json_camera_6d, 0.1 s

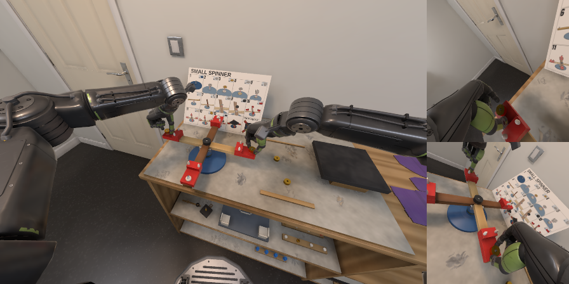R 144 23 520, 0 73 69, -47 -61 64, 8, tips 15 31 124, 16 63 125, 6 44 66, -10 41 58, -21 41 53. L -197 -53 601, 0 72 69, 84 37 -39, 21, tips 15 -22 125, 15 -73 126, 6 -44 74, -10 -40 66, -21 -39 60. Base. Head 3 44. Camera 511, 0 -72 -69
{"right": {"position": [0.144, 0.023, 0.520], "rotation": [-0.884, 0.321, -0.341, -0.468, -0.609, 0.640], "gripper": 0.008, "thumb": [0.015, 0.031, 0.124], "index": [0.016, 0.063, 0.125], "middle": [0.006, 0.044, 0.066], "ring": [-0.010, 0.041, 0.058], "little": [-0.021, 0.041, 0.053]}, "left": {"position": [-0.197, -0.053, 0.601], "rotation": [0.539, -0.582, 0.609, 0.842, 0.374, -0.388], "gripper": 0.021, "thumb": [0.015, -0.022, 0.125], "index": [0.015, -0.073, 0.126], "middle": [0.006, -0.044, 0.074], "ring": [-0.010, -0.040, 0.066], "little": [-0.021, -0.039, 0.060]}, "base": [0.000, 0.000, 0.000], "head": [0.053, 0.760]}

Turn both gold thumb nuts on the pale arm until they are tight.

{"right": {"position": [0.144, 0.023, 0.521], "rotation": [-0.997, 0.047, -0.054, -0.072, -0.686, 0.724], "gripper": 0.000, "thumb": [0.018, 0.046, 0.119], "index": [0.018, 0.047, 0.120], "middle": [0.006, 0.043, 0.064], "ring": [-0.010, 0.041, 0.057], "little": [-0.021, 0.041, 0.052]}, "left": {"position": [-0.197, -0.052, 0.601], "rotation": [0.539, -0.582, 0.609, 0.843, 0.374, -0.388], "gripper": 0.021, "thumb": [0.014, -0.022, 0.125], "index": [0.014, -0.073, 0.126], "middle": [0.006, -0.044, 0.074], "ring": [-0.010, -0.041, 0.065], "little": [-0.021, -0.039, 0.060]}, "base": [0.000, 0.000, 0.000], "head": [0.054, 0.760]}
